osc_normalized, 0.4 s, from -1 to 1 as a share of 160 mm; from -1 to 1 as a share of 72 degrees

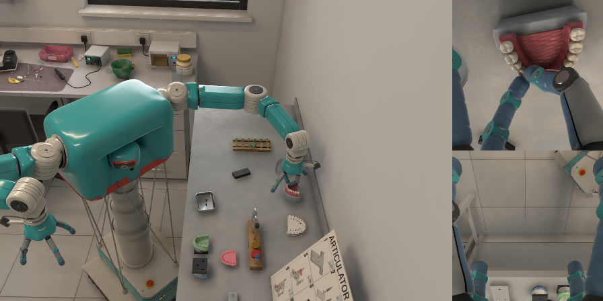R 299 -405 198, 0 0 -100, 0 100 0, 126, tips 0 -73 123, 72 0 123, 0 72 123, -72 0 123. L 549 419 58, 0 0 -100, 98 -19 0, 0, tips 0 6 123, 85 0 117, 0 -7 123, -84 0 117. Base. Camera 1079 -529 1142, -51 55 -66, 71 70 4

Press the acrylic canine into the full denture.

[0.000, 0.000, 0.000, 0.000, 0.000, 0.000, -1.00, 0.000, 0.000, 0.000, 0.000, 0.000, 0.000, 0.000, 0.000, 0.000, 0.000, 0.000, 0.000, -0.004, 0.000, -0.031, 0.000, 0.000, 0.000, 1.00, 0.000, 0.000, 0.000, 0.000, 0.000, 0.000, 0.000, 0.000, 0.000, 0.000, 0.000, 0.000, 0.000, 0.000, 0.000]
